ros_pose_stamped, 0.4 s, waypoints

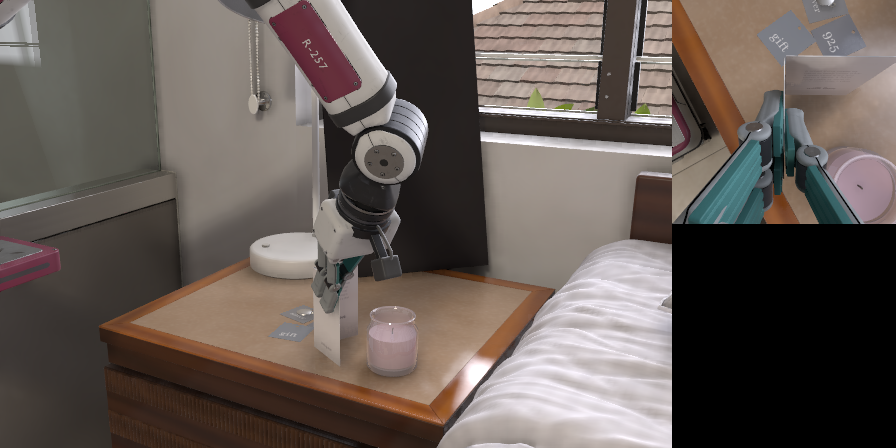R 631 -376 101, 26 46 -85, 87 -49 0, 0. Camera -110 -819 434, 83 49 -27, 50 -86 0
pose: {position: {x: 0.6315, y: -0.3756, z: 0.1006}, orientation: {x: -0.830, y: -0.484, z: -0.240, w: 0.138}}
gripper: {position: 0.0000}

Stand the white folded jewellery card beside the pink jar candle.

pose: {position: {x: 0.6312, y: -0.3762, z: 0.0933}, orientation: {x: -0.830, y: -0.485, z: -0.239, w: 0.137}}
